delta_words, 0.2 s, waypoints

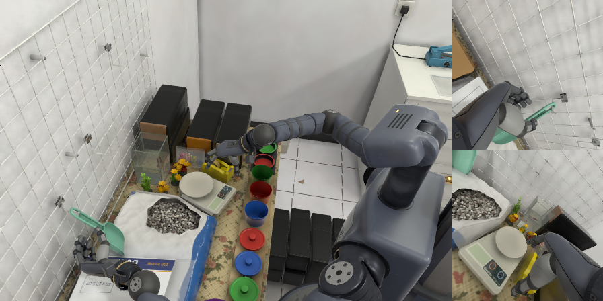R 14 935 931, -13 99 4, -96 -14 26, 95, tips 15 -7 124, 24 102 125, 6 103 126, -10 40 65, -21 39 59. L -335 824 561, -38 -9 92, 85 -44 30, 32, tips 15 -24 124, 21 -70 125, 4 -71 125, -12 -71 122, -27 -73 109. Base. Camera 1044, 2 67 74, 100 -3 0

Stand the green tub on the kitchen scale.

R right 45 up 10 away 9 tipnear 2 ccw 4 tipright 6 open 1t500497499i500501500m500500500r500500501l501500501 L right 0 open 1t500501500i500500500m500500500r500500500l500500500 B500500500
